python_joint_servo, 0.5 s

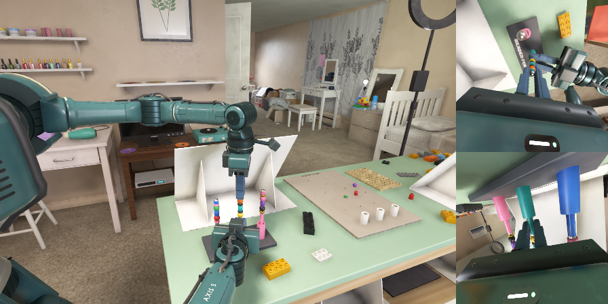R joints 51 15 -81 72 -36 8 -92, 539 130 82, 40 89 -22, -91 41 -1, 10. L joints 83 27 -82 78 83 -94 -154, 540 133 175, 1 0 -100, -41 -91 0, 12. Torso joints 400. Base. Camera 359 -414 504, 24 91 -35, 96 -26 -1
right.servo_j([0.890, 0.268, -1.406, 1.261, -0.630, 0.140, -1.601])
right.gripper.move(0.010)
left.servo_j([1.457, 0.473, -1.427, 1.368, 1.450, -1.632, -2.680])
left.gripper.move(0.012)
torso.move(0.400)
base.move(0.000, 0.000, 0.000)

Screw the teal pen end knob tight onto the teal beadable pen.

right.gripper.move(0.040)
left.servo_j([1.456, 0.474, -1.427, 1.370, 1.450, -1.633, -2.680])
left.gripper.move(0.024)
